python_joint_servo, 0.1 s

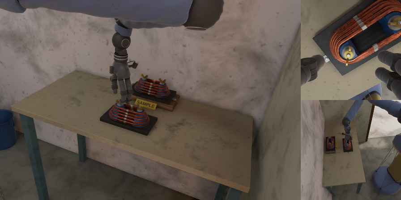R joints 75 79 -94 116 -74 -11 -88, 541 -542 132, 0 0 -100, -83 -56 0, 84, tips 0 -54 176, 15 52 178, -15 53 178. Torso joints 848. Base. Camera -435 -689 702, 86 0 -51, 5 -99 9
arm.servo_j([1.302, 1.381, -1.633, 2.033, -1.296, -0.193, -1.538])
arm.gripper.move(0.084)
arm.move_thumb(0.000, -0.054, 0.176)
arm.move_index(0.015, 0.052, 0.178)
arm.move_middle(-0.015, 0.053, 0.178)
torso.move(0.848)
base.move(0.000, 0.000, 0.000)

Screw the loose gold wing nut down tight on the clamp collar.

arm.servo_j([1.303, 1.374, -1.628, 2.024, -1.298, -0.191, -1.543])
arm.move_index(0.015, 0.053, 0.178)
